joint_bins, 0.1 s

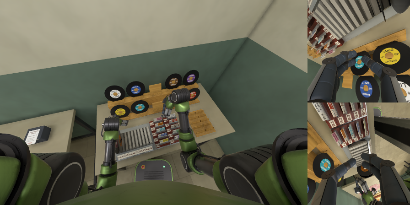R joints -12 5 126 10 -102 -160, 441 -79 324, -25 28 -93, -97 -8 24, 12, tips 0 -15 145, 12 14 147, -12 14 147. L joints 1 -20 130 -20 -76 -106, 427 220 231, 34 -30 -89, 42 90 -14, 11, tips 0 15 145, 12 -13 146, -12 -14 147. Torso joints 823. Base. Camera 103 -1 974, 56 -1 -83, -2 -100 0

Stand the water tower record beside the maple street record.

128 128 128 128 128 128 23 128 128 128 128 128 128 128 128 128 131 140 117 139 129 112 23 128 128 128 128 128 128 128 128 128 128 128 128 128
